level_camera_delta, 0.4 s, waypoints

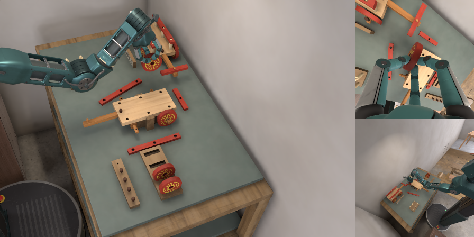R -33 1015 1167, 29 95 9, 41 -4 -91, 13, tips 0 -20 153, 11 6 150, -10 6 151. Base. Camera 2040, 5 76 65, 100 -7 0

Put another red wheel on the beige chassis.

R499603500485500524487t500515493i500493498m502491497 B500500500
